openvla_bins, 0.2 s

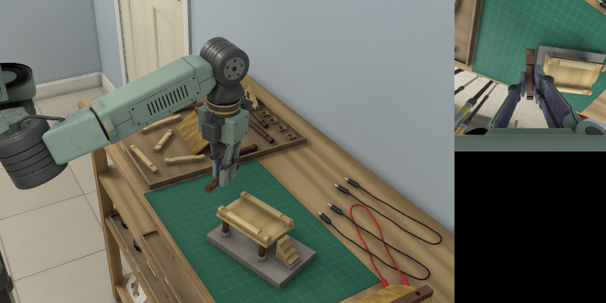R -10 42 1096, -2 82 57, 80 35 -48, 13. Base. Camera 779, 1 -83 -56

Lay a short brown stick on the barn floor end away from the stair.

143 142 113 126 141 138 0 128 128 128
